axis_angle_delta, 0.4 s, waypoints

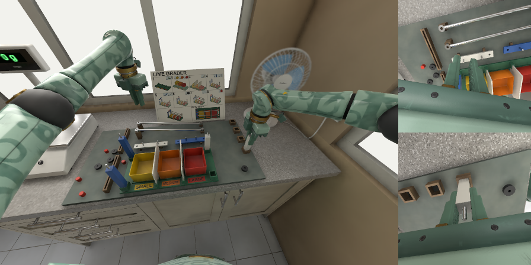R 542 -206 93, 0 0 -100, -98 -17 0, 19. L 625 287 223, 1 0 -100, -26 -97 0, 16. Base. Camera 128 4 532, 72 3 -70, 4 -100 0

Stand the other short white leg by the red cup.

right position: 0.0 0.0 2.5; rotation: 0.41 -0.04 -0.91 0.5; gripper: 0.0
left position: 0.0 0.1 0.1; rotation: 0.28 0.22 0.94 0.8
base: 0.0 0.0 0.0
